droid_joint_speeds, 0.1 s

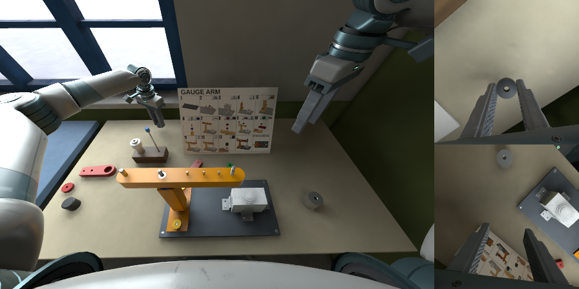R joints 111 51 -79 127 -63 103 -135, 430 -240 304, 0 0 -100, -58 82 0, 57. L joints 85 40 -89 78 86 -86 12, 712 308 49, 2 1 -100, 45 89 1, 33. Torso joints 656. Base. Head 0 50. Camera 133 0 569, 64 0 -77, 0 -100 0

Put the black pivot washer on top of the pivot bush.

[0.01, 0.00, 0.00, -0.02, 0.01, 0.01, -0.01, 0.56, 0.17, 0.24, -0.05, 0.97, 0.10, -0.10, 0.72, 0.82, -0.008, 0.000, 0.000, 0.00, 0.00, 0.00]
